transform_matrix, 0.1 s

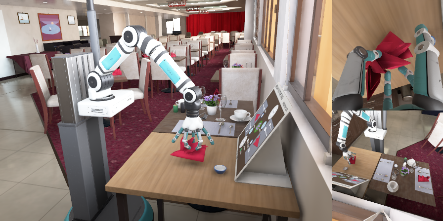R 617 -151 108, 0 -1 -100, 13 -99 1, 52, tips 0 -36 146, 93 -30 144, 22 29 146, -17 23 146, -99 -33 140. Base. Camera 845 -1311 659, -28 91 -30, 96 28 -4
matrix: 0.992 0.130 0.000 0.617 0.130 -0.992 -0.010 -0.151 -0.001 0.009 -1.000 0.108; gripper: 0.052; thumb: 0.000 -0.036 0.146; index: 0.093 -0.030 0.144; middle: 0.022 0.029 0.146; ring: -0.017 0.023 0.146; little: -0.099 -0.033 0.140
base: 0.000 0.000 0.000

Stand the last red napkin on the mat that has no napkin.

matrix: 0.961 0.275 -0.003 0.613 0.275 -0.961 0.002 -0.097 -0.002 -0.003 -1.000 0.113; gripper: 0.037; thumb: 0.000 -0.029 0.144; middle: 0.018 0.024 0.144; ring: -0.014 0.018 0.143; little: -0.100 -0.032 0.140
